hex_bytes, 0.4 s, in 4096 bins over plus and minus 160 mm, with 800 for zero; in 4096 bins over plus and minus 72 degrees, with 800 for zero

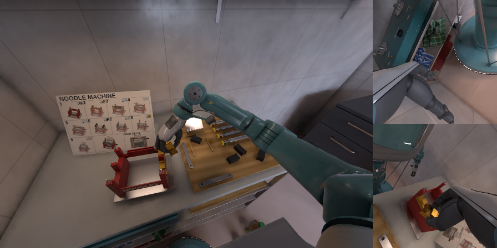R -57 387 280, -3 100 4, -83 0 -56, 22, tips 15 30 124, 21 66 125, 5 67 125. L -308 750 -227, -14 89 -44, 6 -44 -90, 96, tips 15 12 123, 21 -106 124, 4 -106 125. Base. Head -17 43. Camera 1360, 0 69 73, 100 0 0

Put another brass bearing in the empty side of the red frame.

5F8BED7038167D1903EE5800800800800800800800800800800800800800800800000800800800800800800800800800800800800800800
